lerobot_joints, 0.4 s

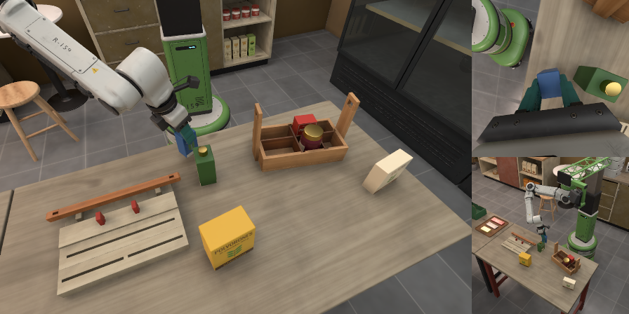R joints 74 94 -127 122 -89 54 -82, 582 -59 97, -15 23 -96, 83 56 0, 38. Torso joints 499. Base. Camera 1107 -31 571, -64 15 -75, 23 97 -1
{"j1.pos": 73.7, "j2.pos": 93.7, "j3.pos": -126.6, "j4.pos": 121.8, "j5.pos": -88.9, "j6.pos": 53.7, "j7.pos": -82.5, "grip.pos": 41, "t1.pos": 499.4, "forward.pos": 0.0, "left.pos": 0.0, "turn_left.pos": 0.0}

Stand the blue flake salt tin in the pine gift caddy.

{"j1.pos": 66.6, "j2.pos": 97.3, "j3.pos": -119.9, "j4.pos": 132.7, "j5.pos": -90.9, "j6.pos": 53.8, "j7.pos": -57.3, "grip.pos": 1, "t1.pos": 499.4, "forward.pos": 0.0, "left.pos": 0.0, "turn_left.pos": 0.0}
